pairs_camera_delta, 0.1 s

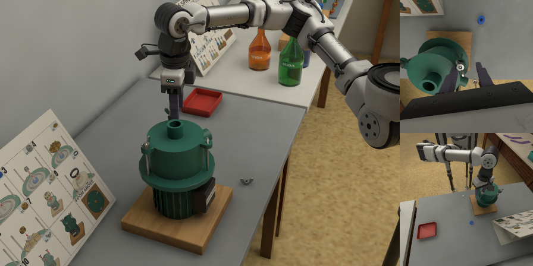R -56 -60 1098, 1 81 58, 15 -57 81, 44. Base. Camera 845, -1 -82 -57

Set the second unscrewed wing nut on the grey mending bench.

position x=-11 y=+6 z=-7 rotation rx=+0.0 ry=+1.6 rz=+1.1 | base forward=+0 left=+0 turn_left=+0.0
